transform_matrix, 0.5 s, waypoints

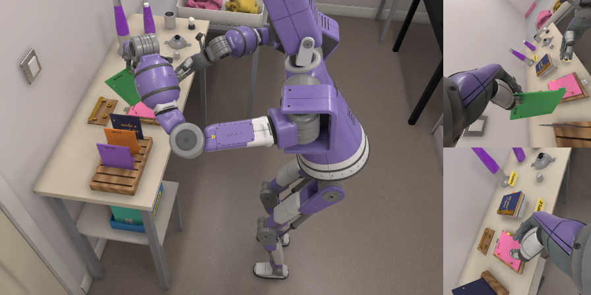R 513 -209 1010, 67 60 -44, 32 -77 -56, 22, tips 15 28 124, 21 65 125, 4 65 125, -13 66 122. L 600 -13 1189, 39 0 -92, -34 93 -14, 0, tips 15 -40 123, 24 -53 125, 6 -53 125, -11 -43 56. Base. Camera 162 955 2012, 9 -64 -77, -99 -15 2
right matrix: 0.668 0.319 0.672 0.513 -0.237 -0.765 0.599 -0.209 0.705 -0.559 -0.436 1.010; gripper: 0.022; thumb: 0.015 0.028 0.124; index: 0.021 0.065 0.125; middle: 0.004 0.065 0.125; ring: -0.013 0.066 0.122
left matrix: -0.858 -0.339 0.386 0.600 -0.368 0.930 -0.001 -0.013 -0.359 -0.142 -0.923 1.189; gripper: 0.000; thumb: 0.015 -0.040 0.123; index: 0.024 -0.053 0.125; middle: 0.006 -0.053 0.125; ring: -0.011 -0.043 0.056
base: 0.000 0.000 0.000

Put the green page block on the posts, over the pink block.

right matrix: 0.443 0.455 0.772 0.504 -0.045 -0.849 0.526 -0.174 0.895 -0.268 -0.356 1.051; index: 0.021 0.065 0.126; middle: 0.004 0.066 0.125; ring: -0.012 0.066 0.122
left matrix: -0.839 -0.508 0.197 0.607 -0.518 0.856 0.002 -0.064 -0.170 -0.100 -0.980 1.166; thumb: 0.019 -0.070 0.107; index: 0.020 -0.038 0.118; middle: 0.005 -0.036 0.115
